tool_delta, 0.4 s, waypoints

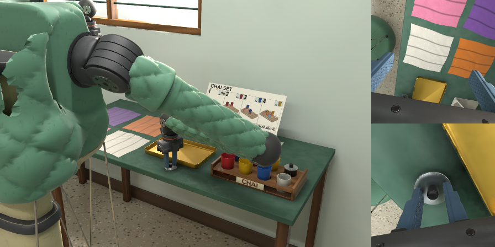R -62 820 1489, 0 100 0, 79 0 62, 30. L -453 402 1823, 0 100 0, 51 0 86, 110. Base. Camera 1626, 0 39 92, 100 -1 0

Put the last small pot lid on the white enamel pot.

R500499500500500500490 L500500500500500500500 B500500500
